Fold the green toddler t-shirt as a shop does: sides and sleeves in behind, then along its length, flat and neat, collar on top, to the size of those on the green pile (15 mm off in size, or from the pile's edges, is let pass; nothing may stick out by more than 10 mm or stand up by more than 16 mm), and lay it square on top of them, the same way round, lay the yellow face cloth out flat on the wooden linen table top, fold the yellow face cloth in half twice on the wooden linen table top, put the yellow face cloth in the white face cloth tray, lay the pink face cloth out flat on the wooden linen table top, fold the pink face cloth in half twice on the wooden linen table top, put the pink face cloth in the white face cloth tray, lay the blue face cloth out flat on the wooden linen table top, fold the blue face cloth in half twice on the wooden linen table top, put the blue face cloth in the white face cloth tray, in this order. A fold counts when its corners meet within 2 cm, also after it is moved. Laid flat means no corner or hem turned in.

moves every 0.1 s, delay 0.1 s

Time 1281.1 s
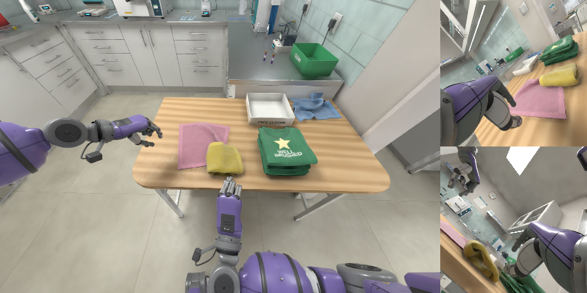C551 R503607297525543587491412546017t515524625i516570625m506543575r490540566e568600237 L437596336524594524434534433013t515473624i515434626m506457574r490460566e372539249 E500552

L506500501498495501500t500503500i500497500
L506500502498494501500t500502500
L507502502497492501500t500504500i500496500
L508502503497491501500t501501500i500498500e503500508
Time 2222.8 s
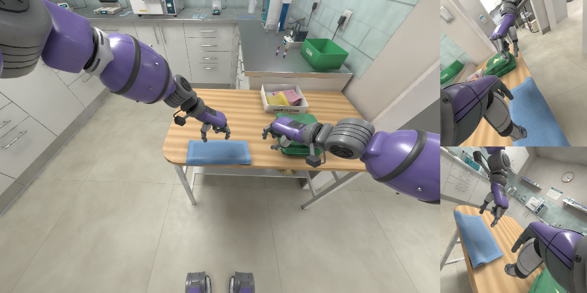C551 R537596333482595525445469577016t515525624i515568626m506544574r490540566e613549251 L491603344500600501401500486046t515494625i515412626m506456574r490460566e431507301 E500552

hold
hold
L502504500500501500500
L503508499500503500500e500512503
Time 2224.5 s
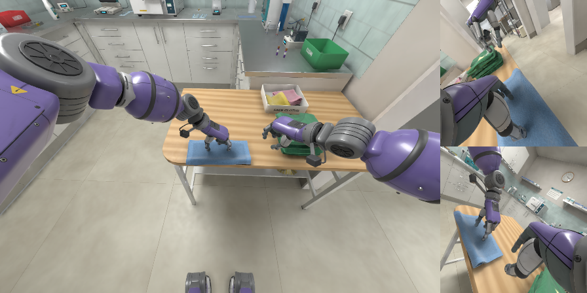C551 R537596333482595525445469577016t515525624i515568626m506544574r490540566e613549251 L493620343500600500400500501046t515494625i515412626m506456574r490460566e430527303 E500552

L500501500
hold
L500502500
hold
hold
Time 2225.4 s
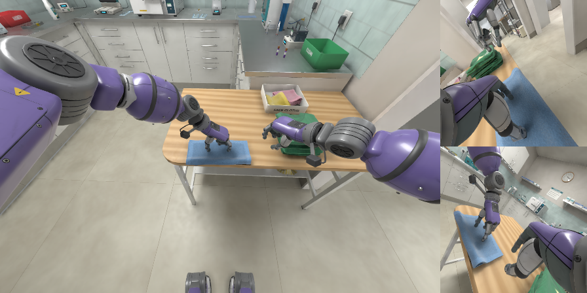C551 R537596333482595525445469577016t515525624i515568626m506544574r490540566e613549251 L493621343500600500400500501046t515495625i515412625m506456574r490460566e431528303 E500552

Lt500491500i501509500m500500497r500500498
L500501500t501485499i501515499r500500497
L500502500t500487499i500512499m500500497
Lt500491499i500508499m500500497r500500497
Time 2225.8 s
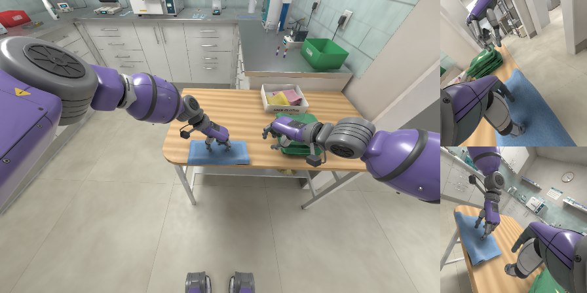C551 R537596333482595525445469577016t515525624i515568626m506544574r490540566e613549251 L493621344500600500400500501028t516483624i516424625m506456571r490460563e431528303 E500552

Lt500495500i500504500m500500497r500500497
Lt500497500m500500497
L500502500m500500497r500499498
Lt500501500i500499500m500500499r500499500
Lt500506501i500493501m500501503r500500503
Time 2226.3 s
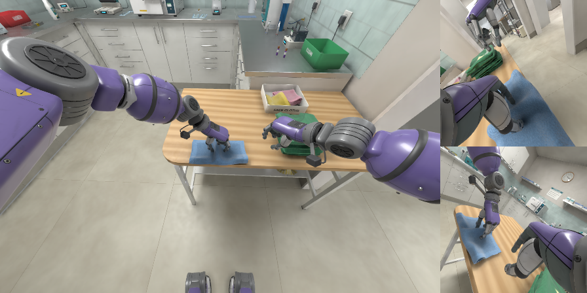C551 R537596333482595525445469577016t515525624i515568626m506544574r490540566e613549251 L493621344500600500400500501024t515480624i516427625m506456567r490459560e431528303 E500552

Lt500510501i500489501m500500506r500501506
Lt500511500i500489500m500500506
Lt500510500i500491500m500500504
Lt500507500i499493500
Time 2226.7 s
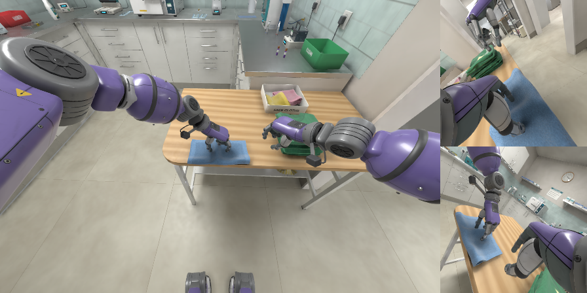C551 R537596333482595525445469577016t515525624i515568626m506544574r490540566e613549251 L493621344500600500400500501038t515490624i515417625m506456574r490460566e431528303 E500552

Lt500505500i499495500
Lt500501500i499499500
Lt500495500i500504500
Lt501488500i501510500m500500497r500500498
Lt501483499i501515499r500500497
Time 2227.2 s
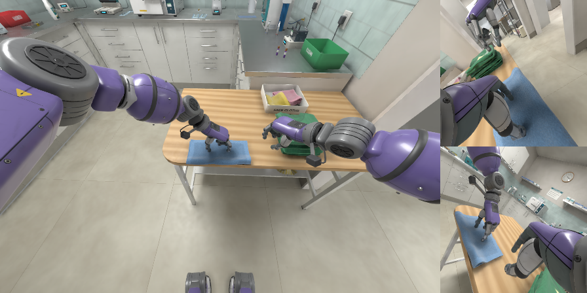C551 R537596333482595525445469577016t515525624i515568626m506544574r490540566e613549251 L493621343500600500400500501041t515491625i515415625m506457574r490460566e431528303 E500552

Lt501485498i501514499m500500497
Lt501488498i501511498m500500497r500500497
Lt500493499m500500497r500500497
Lt500498500i500502500m500500499r500500499
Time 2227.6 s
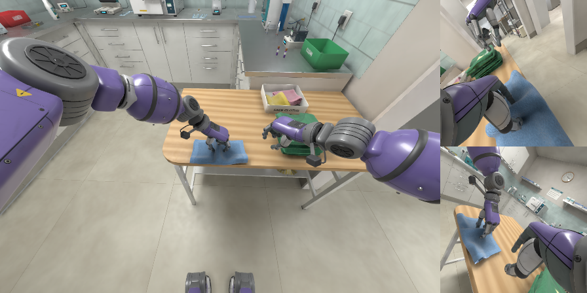C551 R537596333482595525445469577016t515525624i515568626m506544574r490540566e613549251 L493621343500600500400500501017t516475623i516430624m506457570r490460562e431528303 E500552

Lt499506501i499495501m500500503r500500502
Lt499511501i499491501m500500505r500500505
Lt499512501i499490501
Lt500510501i500491501
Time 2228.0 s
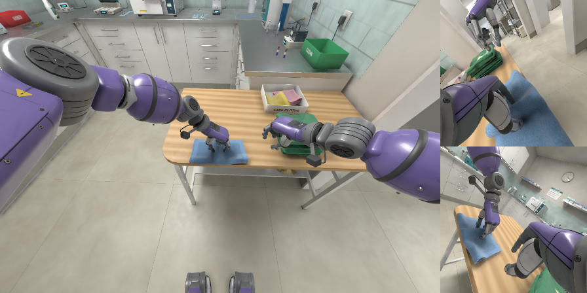C551 R537596333482595525445469577016t515525624i515568626m506544574r490540566e613549251 L493621343500600500400500501024t515480624i515426625m506457573r490460564e431528303 E500552

Lt500508501i500493501m500500501
hold
Lt500501500i500499500
Lt500493500i500504500
Lt501487499i501510499m500500497r500500498
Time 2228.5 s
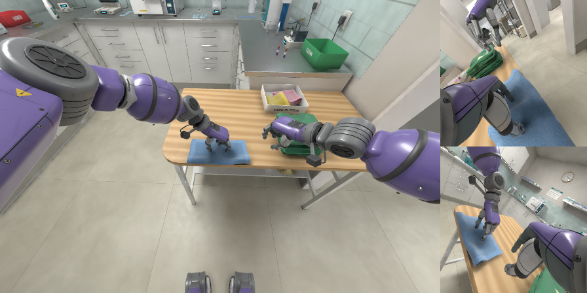C551 R537596333482595525445469577016t515525624i515568626m506544574r490540566e613549251 L493621344500600500400500501035t515488625i515419625m506457574r490460566e431528303 E500552

Lt501482497i501516498r500500497
Lt501484497i501514498m500500497
Lt501491499m500500497r500500497
Li500503500r500500497
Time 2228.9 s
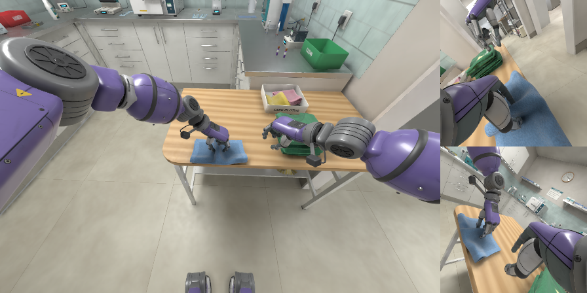C551 R537596333482595525445469577016t515525624i515568626m506544574r490540566e613549251 L493621343500600500400500501013t515473623i516432624m506457571r490460563e431528303 E500552

Lt500500501i500500501m500500499r500500499
L500502500t500505501i500496501m500500502r500500502
Lt499509501i499493501r500500505
Lt499510501i499492501m500500502
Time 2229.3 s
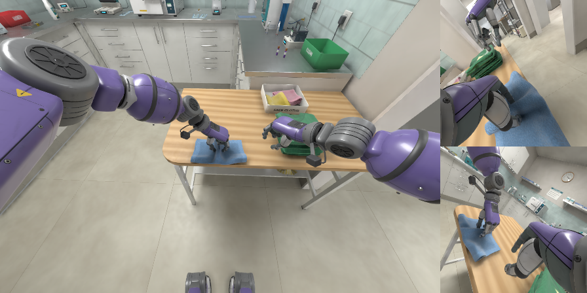C551 R537596333482595525445469577016t515525624i515568626m506544574r490540566e613549251 L493621344500600500400500501011t516471623i516434624m506457570r490460561e431528303 E500552

Lt500510501i499492501m500500502
Lt500508501i499493501m500500502
Lt500506501i499494501m500500502
L499502500t500501500i500498500m500500502
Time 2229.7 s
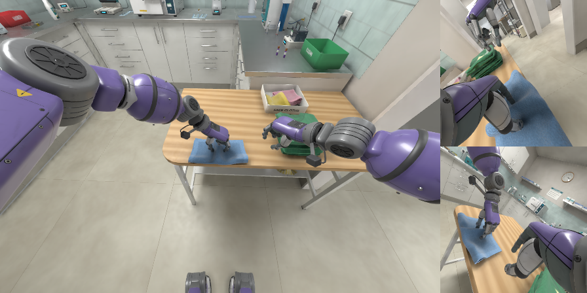C551 R537596333482595525445469577016t515525624i515568626m506544574r490540566e613549251 L493621344500600500400500501026t515482624i515426625m506457573r490460566e431528303 E500552

Lt500494500i500504500m500500501
Lt501489499i501509499m500500498r500500498
Lt501485498i502513498m500500497r500500497
Lt501486497i502513497m500500497
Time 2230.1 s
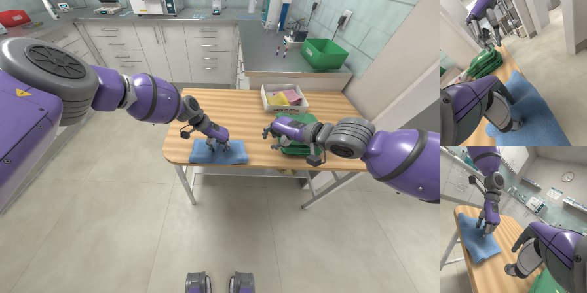C551 R537596333482595525445469577016t515525624i515568626m506544574r490540566e613549251 L493621344500600500400500501018t515476624i515430625m507457573r490460565e431528303 E500552

Lt501492499i501507499m500500497r500500497
Lt500498500i500502500m500500497r500500497
Li499500500m500500497
Li499500500r500500498
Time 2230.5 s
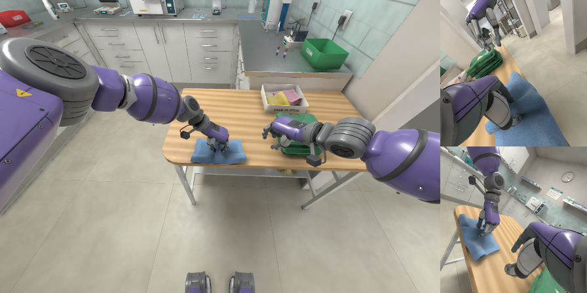C551 R537596333482595525445469577016t515525624i515568626m506544574r490540566e613549251 L493621344500600500400500501007t516468623i516437624m507457569r490460561e431528303 E500552

L500502500t500501500r500500499
Lt499504501i499496501m500500507r500500506
Lt500501501i500498501
Lt500495500i500503500m500499504r500500504
Lt500490497i501508498m500500497r500500497
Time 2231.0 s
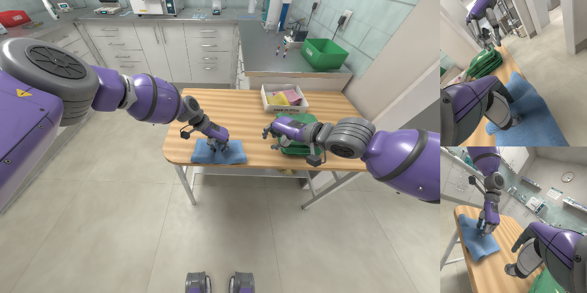C551 R537596333482595525445469577016t515525624i515568626m506544574r490540566e613549251 L493621344500600500400500501008t515469624i516435624m507457574r490460565e431528303 E500552

Lt501488496i502510497m500500497r500500497
Li502510498m500500497r500500497
Lt500491498i501509498m500500497r500500497
Lm500500497
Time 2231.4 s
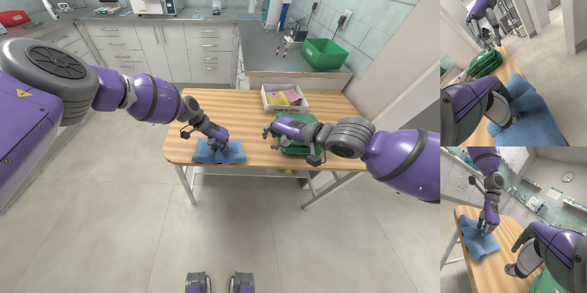C551 R537596333482595525445469577016t515525624i515568626m506544574r490540566e613549251 L493621344500600500400500501001t516464622i516439624m507457570r490460562e431528303 E500552

Lt500491498i501509497m500500497r500500497
L499503500t500490497i501510497m500500497r500499497
Lm500500497
L500502500m500500497
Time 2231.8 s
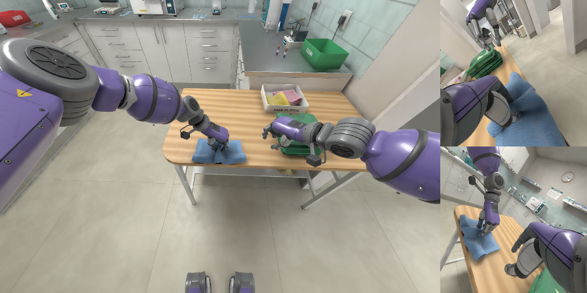C551 R537596333482595525445469577016t515525624i515568626m506544574r490540566e613549251 L493621344500600500400500501000t516463623i516439624m507457565r490459557e431528303 E500552

Lm500499498r499499499
hold
L499502500m500499499r500499499
Lr500499499
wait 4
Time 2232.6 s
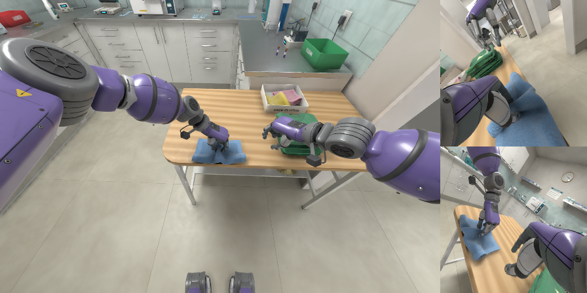C551 R537596333482595525445469577016t515525624i515568626m506544574r490540566e613549251 L493621343500600500400500501001t516463623i516439624m507455563r490457556e431528303 E500552

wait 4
L500497500
L499494501
L499491501e494498499
L499489500i502510497
L500487501500500499500
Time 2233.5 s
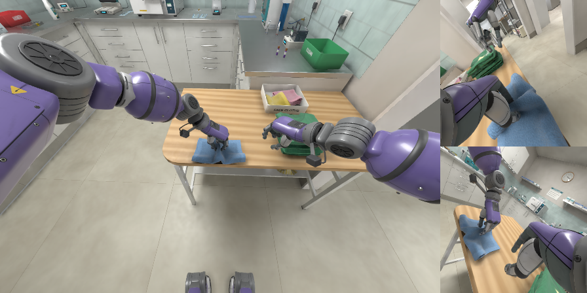C551 R537596333482595525445469577016t515525624i515568626m506544574r490540566e613549251 L493618343500600500400500501001t516463623i516440624m507455563r490457556e429527303 E500552

L500485502500501499500t501490497e494494498
L500484502t500490497e493495498
L499483502i501511497
L500484502t500490497
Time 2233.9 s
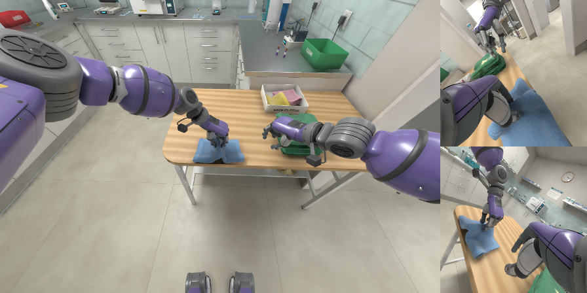C551 R537596333482595525445469577016t515525624i515568626m506544574r490540566e613549251 L492612344500600500400500502000t516463623i516439625m507455563r490457556e427524302 E500552

L500483503
L500484503t500488496i502512496
L500483504
L500483504
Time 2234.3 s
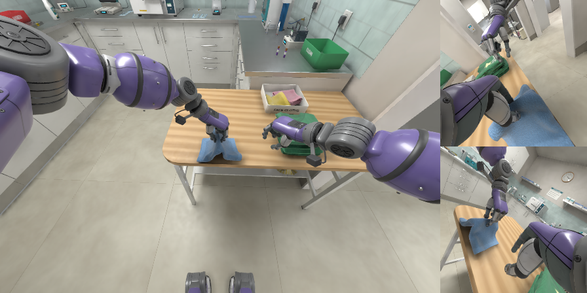C551 R537596333482595525445469577016t515525624i515568626m506544574r490540566e613549251 L492606345500600500400500502000t516463623i516440625m507455563r490457556e426521302 E500552

L500483505500499500500
L500485505500497500500
L500486505500495500500
L499487504500494500500
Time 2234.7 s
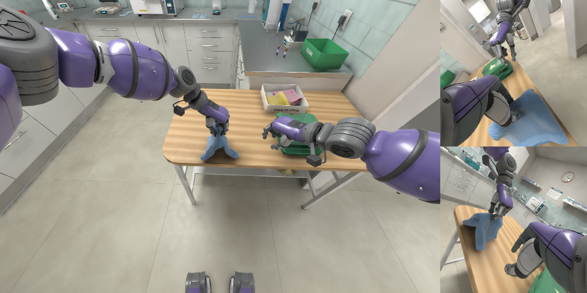C551 R537596333482595525445469577016t515525624i515568626m506544574r490540566e613549251 L492599347501600500400501500000t516463623i516440625m507455563r490457556e426516301 E500552

L499487505500494500500
L499488505500495500500e497494498
L499489504500496500500e495497498
L499491503500496500500
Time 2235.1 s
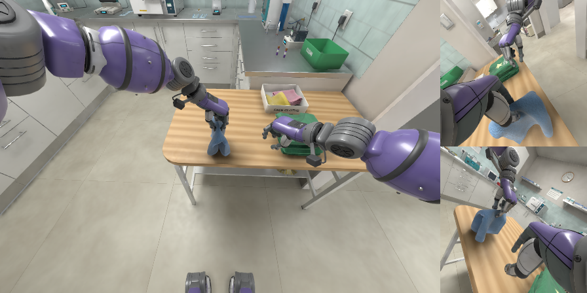C551 R537596333482595525445469577016t515525624i515568626m506544574r490540566e613549251 L492594349501600500400501492000t515463623i516440625m507455563r490457556e425513301 E500552

L500493503
L500495502500498500500
hold
hold
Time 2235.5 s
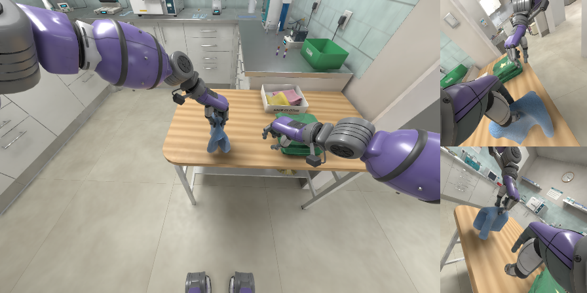C551 R537596333482595525445469577016t515525624i515568626m506544574r490540566e613549251 L492591350501600500401501487000t515463623i516440625m507455563r490457556e424511300 E500552

hold
hold
hold
hold
